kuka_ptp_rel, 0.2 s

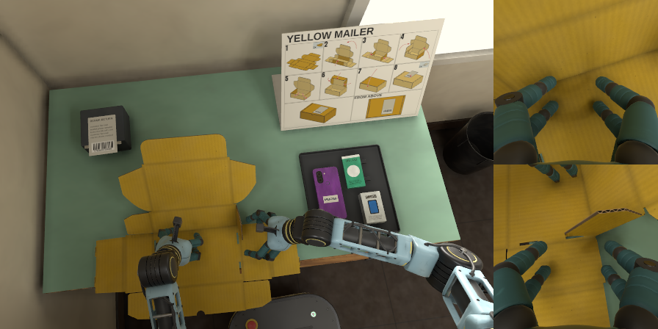R joints 33 23 -67 103 47 -57 77, 386 86 36, 13 60 -79, 98 -21 0, 70, tips 19 -43 131, 19 44 131, -19 43 131, -19 -43 131. L joints -15 11 10 122 24 -85 67, 410 275 25, 39 -16 -91, -38 -93 0, 48, tips 19 32 131, 19 -32 131, -19 -32 131, -19 32 131. Torso joints 735. Base. Camera 236 149 1104, 31 -7 -95, -17 -99 1

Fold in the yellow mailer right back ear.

R: PTP_REL {A1 -3.48, A2 5.24, A3 1.96, A4 -0.15, A5 7.99, A6 11.37, A7 -9.19}
R: GRIP(70.1)
L: GRIP(47.7)
